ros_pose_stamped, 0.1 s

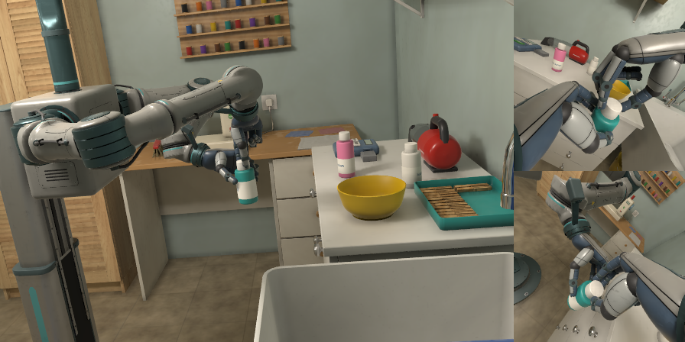R 482 -38 1007, 0 -3 -100, -17 99 -3, 24, tips 11 28 121, 25 68 123, 6 67 122, -8 28 64, -17 31 56. L 481 -33 964, 50 -73 -45, -83 -56 -1, 42, tips 14 -16 122, 22 -73 123, 4 -74 123, -13 -70 119, -28 -68 107. Camera 678 -1226 1317, -13 95 -27, 99 11 -11
right_pose: {position: {x: 0.4821, y: -0.0380, z: 1.0071}, orientation: {x: 0.085, y: -0.996, z: 0.014, w: 0.002}}
right_gripper: {position: 0.0240}
right_thumb: {thumb_x: 0.0109, thumb_y: 0.0284, thumb_z: 0.1209}
right_index: {index_x: 0.0247, index_y: 0.0676, index_z: 0.1225}
right_middle: {middle_x: 0.0065, middle_y: 0.0672, middle_z: 0.1222}
right_ring: {ring_x: -0.0078, ring_y: 0.0283, ring_z: 0.0641}
right_little: {little_x: -0.0171, little_y: 0.0312, little_z: 0.0561}
left_pose: {position: {x: 0.4813, y: -0.0328, z: 0.9640}, orientation: {x: 0.753, y: -0.401, z: 0.464, w: 0.241}}
left_gripper: {position: 0.0418}
left_thumb: {thumb_x: 0.0143, thumb_y: -0.0164, thumb_z: 0.1221}
left_index: {index_x: 0.0222, index_y: -0.0727, index_z: 0.1232}
left_middle: {middle_x: 0.0045, middle_y: -0.0737, middle_z: 0.1234}
left_ring: {ring_x: -0.0129, ring_y: -0.0698, ring_z: 0.1192}
left_little: {little_x: -0.0277, little_y: -0.0681, little_z: 0.1073}

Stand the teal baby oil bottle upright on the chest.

right_pose: {position: {x: 0.4830, y: -0.0377, z: 1.0081}, orientation: {x: 0.106, y: -0.994, z: 0.014, w: 0.001}}
right_gripper: {position: 0.0278}
right_thumb: {thumb_x: 0.0109, thumb_y: 0.0254, thumb_z: 0.1209}
right_index: {index_x: 0.0247, index_y: 0.0706, index_z: 0.1225}
right_middle: {middle_x: 0.0065, middle_y: 0.0702, middle_z: 0.1222}
right_ring: {ring_x: -0.0078, ring_y: 0.0283, ring_z: 0.0651}
right_little: {little_x: -0.0167, little_y: 0.0313, little_z: 0.0566}
left_pose: {position: {x: 0.4813, y: -0.0321, z: 0.9647}, orientation: {x: 0.754, y: -0.398, z: 0.465, w: 0.239}}
left_gripper: {position: 0.0272}
left_thumb: {thumb_x: 0.0192, thumb_y: -0.0524, thumb_z: 0.1091}
left_index: {index_x: 0.0204, index_y: -0.0504, index_z: 0.1180}
left_middle: {middle_x: 0.0043, middle_y: -0.0584, middle_z: 0.1182}
left_ring: {ring_x: -0.0125, ring_y: -0.0650, ring_z: 0.1182}
left_little: {little_x: -0.0277, little_y: -0.0680, little_z: 0.1073}
